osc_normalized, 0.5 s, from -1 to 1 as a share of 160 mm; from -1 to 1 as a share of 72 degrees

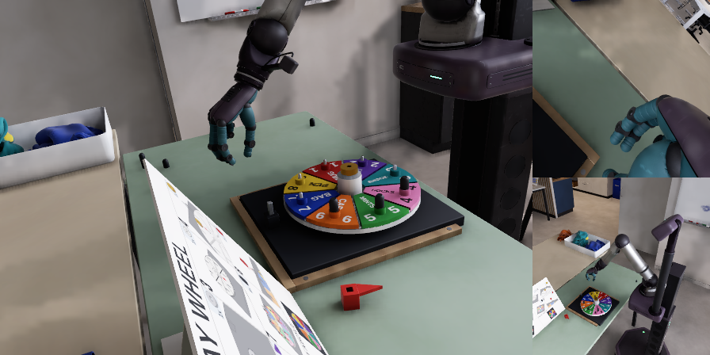R 580 30 107, 0 0 -100, 97 24 0, 26, tips 15 26 125, 24 67 125, 7 67 125, -10 40 66, -21 39 59. Base. Camera 758 813 448, -25 -86 -45, -93 34 -12

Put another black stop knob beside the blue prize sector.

[0.497, -0.540, -0.082, -0.003, 0.000, -0.184, 0.46, 0.000, 0.000, 0.000, 0.000, 0.000, 0.000, 0.000, 0.000, 0.000, 0.000, 0.000, 0.000, 0.000, 0.000, 0.000, 0.000, 0.000, 0.000]
